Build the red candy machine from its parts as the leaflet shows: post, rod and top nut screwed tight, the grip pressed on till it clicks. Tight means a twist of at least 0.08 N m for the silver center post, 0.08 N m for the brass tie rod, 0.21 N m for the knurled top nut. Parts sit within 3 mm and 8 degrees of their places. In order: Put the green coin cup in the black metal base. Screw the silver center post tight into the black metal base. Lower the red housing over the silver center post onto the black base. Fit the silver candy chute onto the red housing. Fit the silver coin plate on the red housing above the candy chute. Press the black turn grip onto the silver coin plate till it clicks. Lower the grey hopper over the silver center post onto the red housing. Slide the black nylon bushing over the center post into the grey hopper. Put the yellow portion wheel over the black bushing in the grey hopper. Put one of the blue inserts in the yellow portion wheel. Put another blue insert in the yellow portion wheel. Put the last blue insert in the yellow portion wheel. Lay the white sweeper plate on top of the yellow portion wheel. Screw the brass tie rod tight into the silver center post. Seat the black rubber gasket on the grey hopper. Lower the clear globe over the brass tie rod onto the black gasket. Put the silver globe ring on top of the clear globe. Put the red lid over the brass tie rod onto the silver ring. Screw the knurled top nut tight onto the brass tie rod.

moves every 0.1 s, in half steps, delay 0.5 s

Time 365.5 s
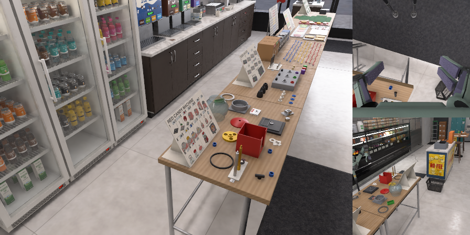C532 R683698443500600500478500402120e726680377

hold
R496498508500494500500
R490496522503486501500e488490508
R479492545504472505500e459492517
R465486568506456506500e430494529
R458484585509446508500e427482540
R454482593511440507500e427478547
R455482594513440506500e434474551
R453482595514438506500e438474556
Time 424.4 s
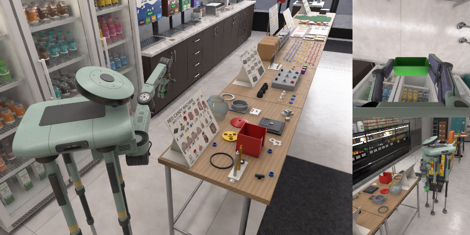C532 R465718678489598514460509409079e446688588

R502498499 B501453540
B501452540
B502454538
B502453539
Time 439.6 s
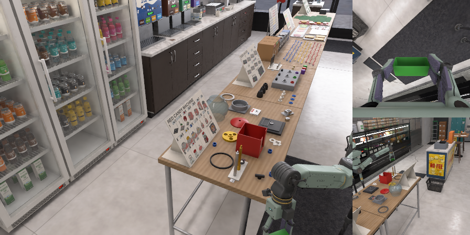C532 R583716397498598481593509536079e665687431

R534484607
R535484608
R534486605
R533486607
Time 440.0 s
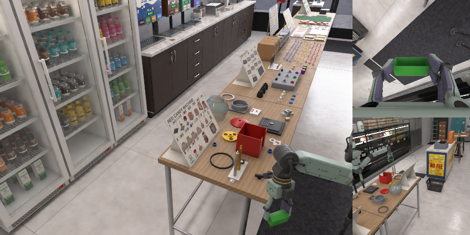C532 R588714416497598481593510536079e675685424

R530486606e484500509
R533484607e480504511
R533486607504500501500e478498516
R533486609505498503500e478494518
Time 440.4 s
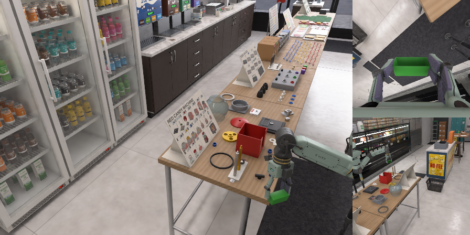C532 R597711441497598481593510536079e678682424

R530486606509496510500e483498512
R531484610513492515500
R531484608519490519500
R531486610519490521500
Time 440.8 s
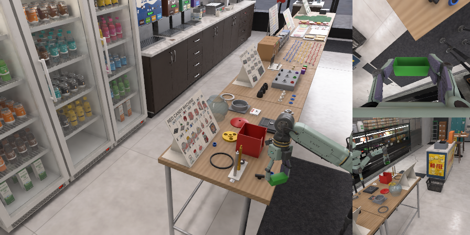C532 R603708463496598482593510536079e675681426

R529488608522490522500e485508507
R529488610522490522500e480508511
R529492608524490522500
R528496613524490522500e475502519
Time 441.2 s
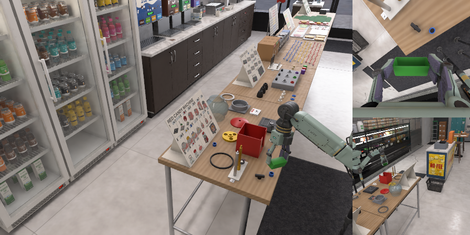C532 R609705482487599489589516542079e673680428

R527498611524490522500e469502522
R527498609523490520500e471492528
R527496611525492519500e471488533
R527498611525492519500e453504543
